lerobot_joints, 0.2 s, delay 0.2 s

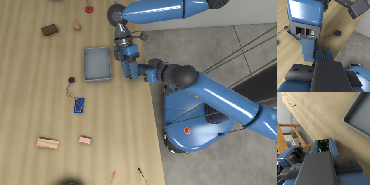R joints -8 23 58 44 -93 -41, 502 0 33, -26 66 -70, 63 -44 -64, 34. L joints -31 -9 96 4 -38 -29, 472 -33 35, 62 -43 -65, -74 -60 -31, 13. Torso joints 733. Camera 502 280 650, -5 -32 -95, -100 -4 7
{"right_j1.pos": -8.0, "right_j2.pos": 23.1, "right_j3.pos": 57.8, "right_j4.pos": 43.8, "right_j5.pos": -92.6, "right_j6.pos": -41.3, "right_grip.pos": 36, "left_j1.pos": -31.3, "left_j2.pos": -9.0, "left_j3.pos": 96.5, "left_j4.pos": 3.8, "left_j5.pos": -38.5, "left_j6.pos": -29.0, "left_grip.pos": 14, "t1.pos": 732.8}

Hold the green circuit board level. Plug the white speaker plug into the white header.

{"right_j1.pos": -8.1, "right_j2.pos": 23.0, "right_j3.pos": 58.2, "right_j4.pos": 43.6, "right_j5.pos": -92.7, "right_j6.pos": -41.0, "right_grip.pos": 26, "left_j1.pos": -30.2, "left_j2.pos": -15.2, "left_j3.pos": 107.9, "left_j4.pos": 4.6, "left_j5.pos": -43.8, "left_j6.pos": -30.1, "left_grip.pos": 14, "t1.pos": 732.7}
